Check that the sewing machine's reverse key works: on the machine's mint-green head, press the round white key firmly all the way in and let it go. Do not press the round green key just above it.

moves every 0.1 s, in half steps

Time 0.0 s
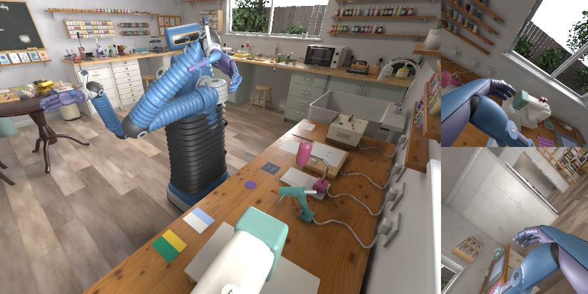C532 R331577455541494409410508458116t515473639i523611642m506611642r489611637e317680581 L491540408462530412408476531116t515527639i523389642m506389642r489388637e403604455

R501496502 L501496502
Lt508495502i500496499m500499500
Lt539471504i501482493m500491500r500495499
Lt567433490i502471487m499466495r498480496
Lt563399465i503460475m499458490r495463487
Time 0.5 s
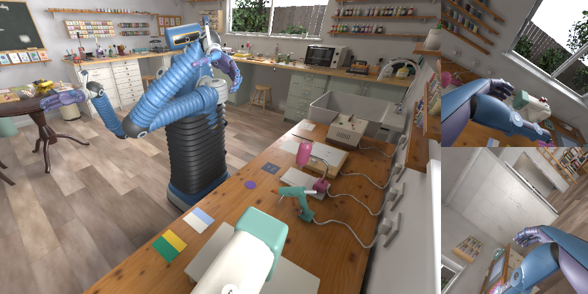C532 R331577455541494409410509458116t515473639i523611642m506611642r489611637e317680581 L491540408462531412408476531111t555500642i524372636m506376642r489381636e403604455

Lt519388446i502475483m498457482r494464484
Lt484418455i501487489m499474483r495475484
Li501491491m499488489r497488489
Lt486488495i501495495m500499498r498493493
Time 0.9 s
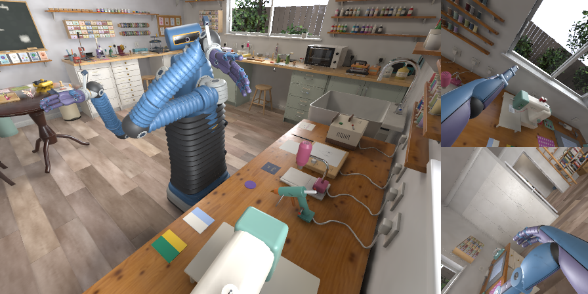C532 R331577455541494409410509458116t515473639i523611642m506611642r489611637e317680581 L491540408462531412408476531032t572386586i526345617m504333623r483343618e403604455

Lt490501506i502507507m500539522r500512509
Lt488512515i503520518m500608514r504568526
Lt479519518i502535525m501631459r508622494
Lt473522514i502528518m501592424r508611440
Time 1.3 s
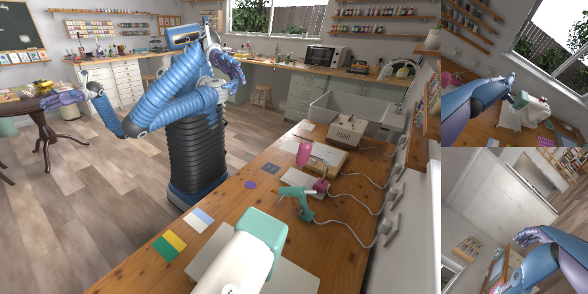C532 R331577455541494409410509458116t515473639i523611642m506611642r489611637e317680581 L491540408462531413408476531000t556394600i529361631m504440635r487412640e403604455

Lt480514507m501530434r504560422
Lt489508502i500508504
Lt497504502m500499493
Lt498502502r500499496
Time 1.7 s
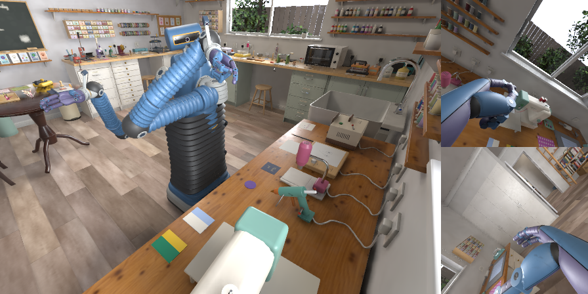C532 R331577455541494409410509458116t515473639i523611642m506611642r489611637e317680581 L491540408462531412408476531000t536409607i530381642m505470569r491472563e403604455

L499504498501500498500t499501500e510534495
L497516489504498493500t499500499e530566482
L492536471509496484500e553608474
L489556453511496476500e569640478
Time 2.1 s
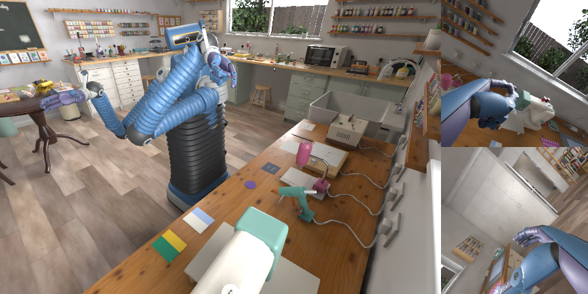C532 R331577455541494409410509458116t515473639i523611642m506611642r489611637e317680581 L490543406465534413407479529000t535410607i530382642m505470568r491471561e410616451

L486570442513496470500e559644498
L484576439515494469500e543630519
L480578440515494469500e535620531
L482578439516494467500e538614534
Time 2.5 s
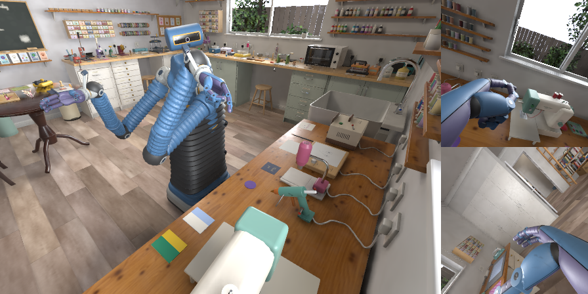C532 R331577455541494409410509458116t515473639i523611642m506611642r489611637e317680581 L487560393478550416403497524000t535410607i530382642m505470568r491471561e421643453

L485578437516494467500e542608533
L485580437516494467500e577612522
L487582438516494467500e597612516
L491580437516494467500e618602509
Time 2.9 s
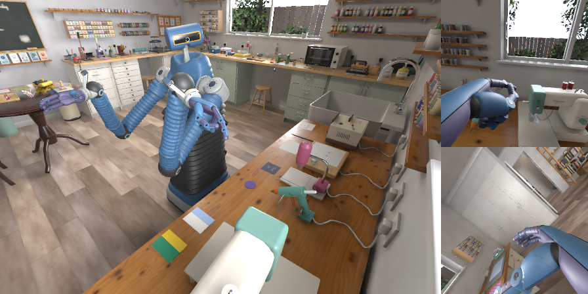C532 R331577455541494409410509458116t515473639i523611642m506611642r489611637e317680581 L485581378498565424404521520000t535410607i530382642m505470568r491471561e436666457

L489580438516494467500e614586510
L491580439516494467500e589568517
L491580439515494469500e562554522
L492578441515494469500e552544521
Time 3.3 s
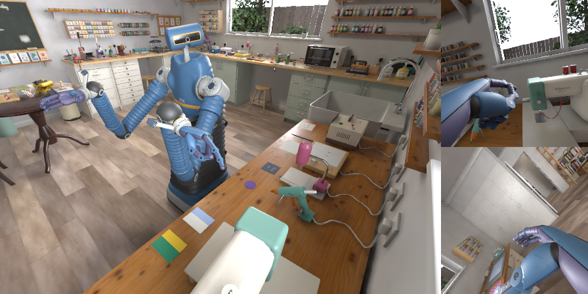C532 R331577455541494409409508458116t515473639i523611642m506611642r489611637e317680581 L484600364519572433411541519000t535410607i530382642m505470568r491471561e456681460

L494578440516494467500e551538517
L499578439516494467500e532530520
L502572444515496469500e524524517
L504562451512496472500
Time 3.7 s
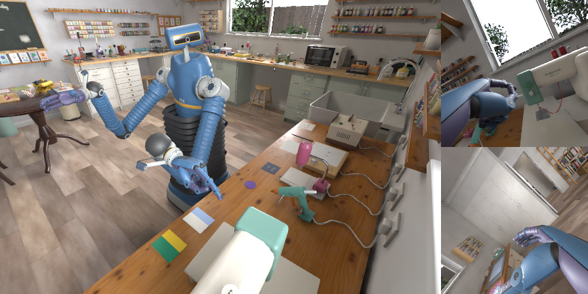C532 R331577455541494409410508458116t515473639i523611642m506611642r489611637e317680581 L485617352540573444422559522000t535410607i530382642m505470568r491471561e464687464

L509546463510496480500
L511528476506498487500
L507510490502500492500
hold
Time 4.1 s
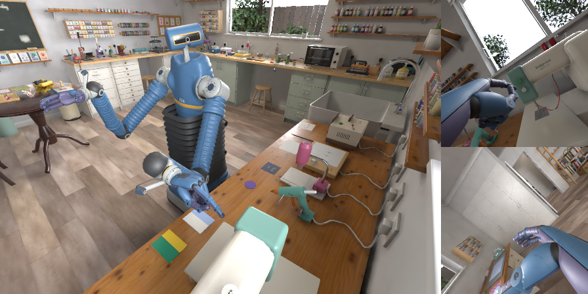C532 R331577455541494409410508458116t515473639i523611642m506611642r489611637e317680581 L487625345549571449429567524000t535410607i530382642m505470568r491471561e469689464

hold
hold
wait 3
L499492504
L499490504
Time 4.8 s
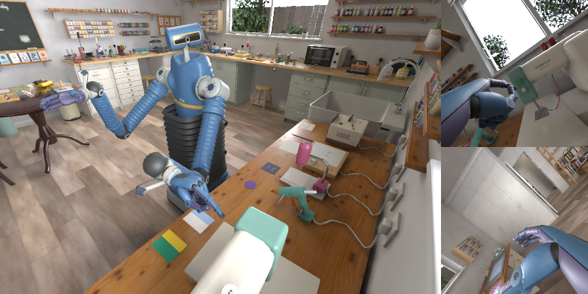C532 R331577455541494409410509458116t515473639i523611642m506611642r489611637e317680581 L487625346549570449429567524000t535410607i530382642m505470568r491471561e469689464

L501492504
hold
hold
L509506492
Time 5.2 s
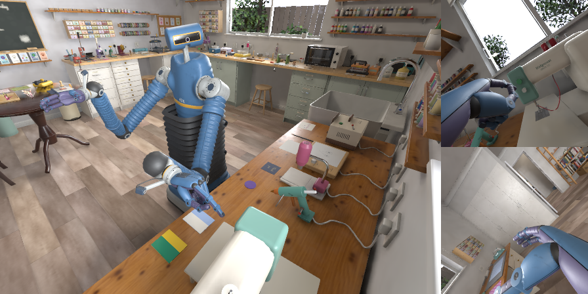C532 R331577455541494409410509458116t515473639i523611642m506611642r489611637e317680581 L487624346549571449429567524000t535410607i530382642m505470568r491471561e469689464

L516516480
L522522473
L524520474
L521516477
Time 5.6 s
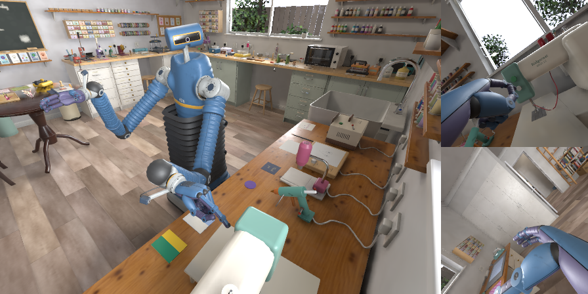C532 R331577455541494409410509458116t515473639i523611642m506611642r489611637e317680581 L492629340549571449429567524000t535410607i530382642m505470568r491471561e472689463

L518510482
L514504487
L513498491
L512496495
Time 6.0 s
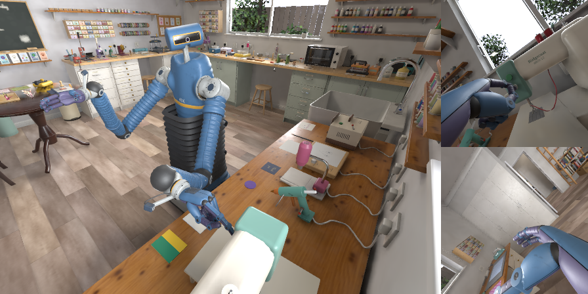C532 R331577455541494409410509458116t515473639i523611642m506611642r489611637e317680581 L495632337549571449429567524000t535410607i530382642m505470568r491471561e474689463

L512494495i500499499
L509496496
Li500498499
L507498498
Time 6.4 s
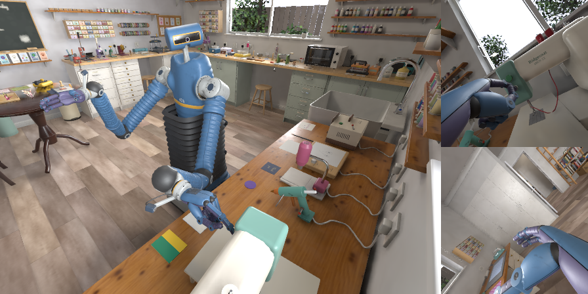C532 R331577455541494409410509458116t515473639i523611642m506611642r489611637e317680581 L496631336550570448430567524000t535410607i529384643m505470568r491471561e475689462

Li501496499
Li501495498
hold
L504498499i501494497
L496498505i501493497
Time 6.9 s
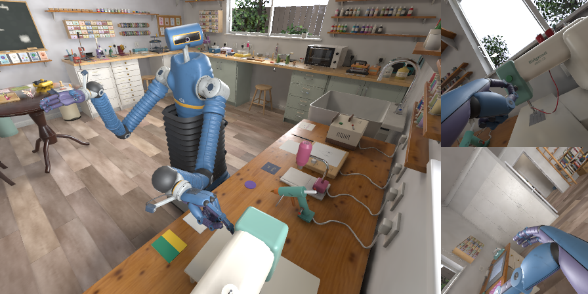C532 R331577455541494409410509458116t515473639i523611642m506611642r489611637e317680581 L496631336550569448430568523000t535410607i529385643m505470568r491471561e475689462

L485496515
L466486530i501496499e481502507
L448474543i500497499e473502509
L436460554i500502501e460498509
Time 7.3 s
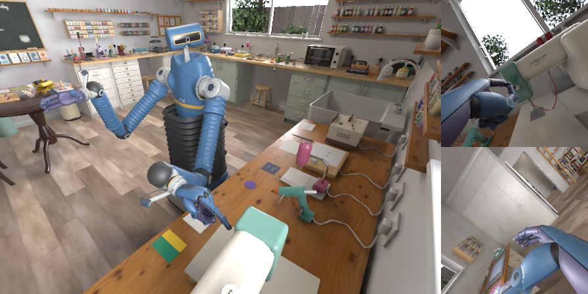C532 R331577455541494409410508458116t515473639i523611642m506611642r489611637e317680581 L490629341549570449430567524000t535410607i530378640m505470568r491471561e472689464

R499498504 L433450558i499503501e455492506
L444444550
L455448541i500502501
L470460531
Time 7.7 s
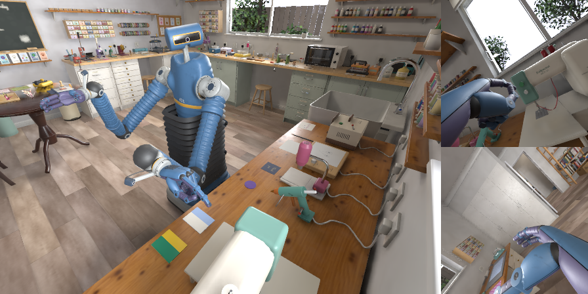C532 R331578455541494409410508458116t515473639i523611642m506611642r489611637e317680581 L477619351549570449429567524000t535410607i529381641m505470568r491471561e463687464

L482472520
L491484510
hold
hold
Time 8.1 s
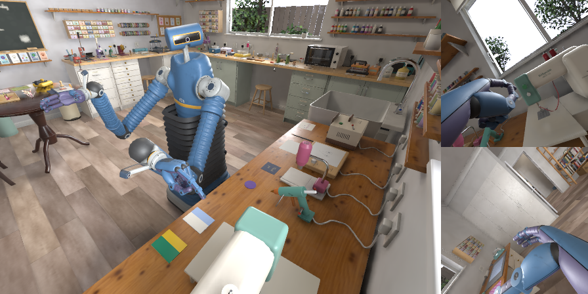C532 R331578455541494409410509458116t515473639i523611642m506611642r489611637e317680581 L475616353549570449429567524000t535410607i530382642m505470568r491471561e461686464

hold
hold
hold
hold
